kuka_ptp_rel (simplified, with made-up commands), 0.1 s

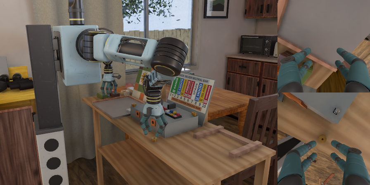R joints 87 61 -123 132 -116 66 -50, 307 -204 51, 0 0 -100, 61 -79 0, 36, tips 18 -26 131, 19 26 131, -19 26 131, -19 -27 131. L joints 69 101 -99 121 -102 63 -117, 306 426 73, 0 -2 -100, -77 -64 1, 64, tips 19 40 131, 19 -40 131, -19 -39 131, -19 39 131. Torso joints 747. Base. Camera -147 -1078 497, 39 88 -26, 91 -41 -2

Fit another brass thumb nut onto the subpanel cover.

R: PTP_REL {A1 -0.08, A2 0.10, A3 -0.06, A4 0.07, A5 -0.24, A6 -0.02, A7 0.10}
R: GRIP(35.7)
L: PTP_REL {A1 -0.64, A2 -0.02, A3 -0.64, A4 -4.21, A5 1.90, A6 -1.82, A7 -11.56}
L: GRIP(64.4)
